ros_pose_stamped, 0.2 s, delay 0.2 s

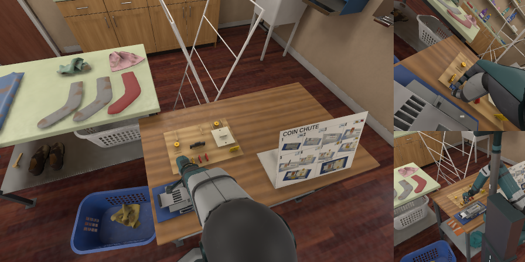R -88 543 90, -2 0 -100, -20 98 0, 0, tips 15 36 124, 16 58 125, 7 45 64. Base. Head 85 55. Camera -54 246 825, 5 57 -82, 100 -9 0
pose: {position: {x: -0.0885, y: 0.5425, z: 0.0902}, orientation: {x: 0.103, y: -0.995, z: 0.001, w: 0.012}}
gripper: {position: 0.0003}
thumb: {thumb_x: 0.0150, thumb_y: 0.0361, thumb_z: 0.1240}
index: {index_x: 0.0162, index_y: 0.0581, index_z: 0.1252}
middle: {middle_x: 0.0066, middle_y: 0.0446, middle_z: 0.0638}
base: {forward: 0.0000, left: 0.0000, turn_left: 0.000}
head: {pan: 1.482, tilt: 0.958}

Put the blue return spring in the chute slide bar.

pose: {position: {x: -0.0648, y: 0.5256, z: 0.0912}, orientation: {x: 0.086, y: -0.996, z: 0.001, w: 0.012}}
gripper: {position: 0.0000}
thumb: {thumb_x: 0.0170, thumb_y: 0.0538, thumb_z: 0.1172}
index: {index_x: 0.0189, index_y: 0.0412, index_z: 0.1183}
middle: {middle_x: 0.0065, middle_y: 0.0446, middle_z: 0.0636}
head: {pan: 1.481, tilt: 0.959}
